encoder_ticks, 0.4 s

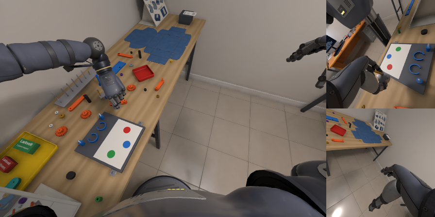R joints 44 123 -39 119 110 -51 8, 379 -479 1128, 0 0 -100, 100 0 0, 96, tips 15 -12 123, 21 106 124, 4 106 125, -13 107 122, -28 104 102. L joints 96 29 -114 76 -45 88 62, 489 147 929, 0 0 -100, 92 40 0, 18, tips 15 -24 124, 15 -68 125, 6 -45 62, -10 -43 56, -22 -42 51. Torso joints 695. Base. Camera 121 -10 1395, 55 -8 -83, -14 -99 0
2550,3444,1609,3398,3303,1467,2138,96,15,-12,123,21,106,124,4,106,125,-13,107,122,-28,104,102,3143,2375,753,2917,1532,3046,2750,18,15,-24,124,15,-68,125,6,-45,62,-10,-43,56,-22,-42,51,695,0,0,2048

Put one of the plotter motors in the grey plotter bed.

2550,3445,1609,3399,3303,1468,2138,96,15,-12,123,21,106,124,4,106,125,-13,107,122,-28,104,102,3151,2553,728,3061,1540,2841,2985,2,17,-38,121,17,-55,122,6,-44,63,-10,-43,56,-22,-42,51,696,0,0,2048
